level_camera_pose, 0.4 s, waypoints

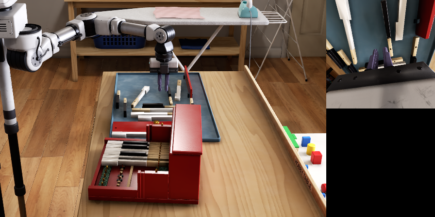R 11 775 1958, -1 100 -1, 100 1 6, 14. Base. Camera 843, 1 40 91, 100 -1 0
R503694740499600499600501506014 B500500500

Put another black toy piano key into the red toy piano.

R509697757500600499600500507014
